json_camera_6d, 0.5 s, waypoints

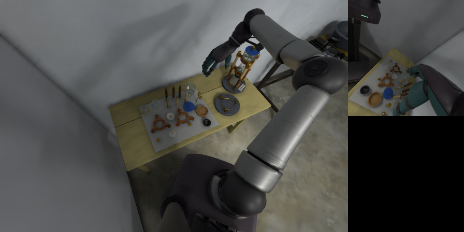R 214 -227 721, 0 45 89, -91 36 -18, 96, tips 15 -12 123, 21 106 124, 4 106 125, -13 107 122, -28 104 102. Camera 979, 0 -45 -89
{"arm": {"position": [0.214, -0.227, 0.721], "rotation": [0.404, 0.816, -0.413, -0.915, 0.360, -0.184], "gripper": 0.096, "thumb": [0.015, -0.012, 0.123], "index": [0.021, 0.106, 0.124], "middle": [0.004, 0.106, 0.125], "ring": [-0.013, 0.107, 0.122], "little": [-0.028, 0.104, 0.102]}}

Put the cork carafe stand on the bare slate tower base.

{"arm": {"position": [0.214, -0.170, 0.833], "rotation": [0.402, 0.816, -0.414, -0.916, 0.358, -0.184], "gripper": 0.096, "thumb": [0.015, -0.012, 0.123], "index": [0.021, 0.106, 0.124], "middle": [0.004, 0.106, 0.125], "ring": [-0.013, 0.107, 0.122], "little": [-0.028, 0.104, 0.102]}}
